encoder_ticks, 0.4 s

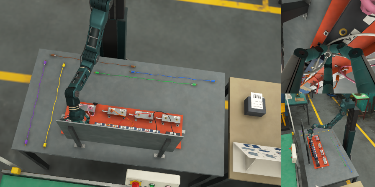R joints 13 31 69 26 -55 167, 646 -44 94, 17 28 -95, -99 2 -17, 8, tips 0 -11 152, 11 6 152, -12 7 153. Torso joints 775. Base. Camera 1169 254 1927, -39 1 -92, -11 99 6
2197,2406,2835,2349,1419,3948,8,0,-11,152,11,6,152,-12,7,153,775,0,0,2048

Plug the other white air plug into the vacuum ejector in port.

2198,2400,2856,2346,1404,3955,23,0,15,136,-19,-11,129,20,-11,128,775,0,0,2048
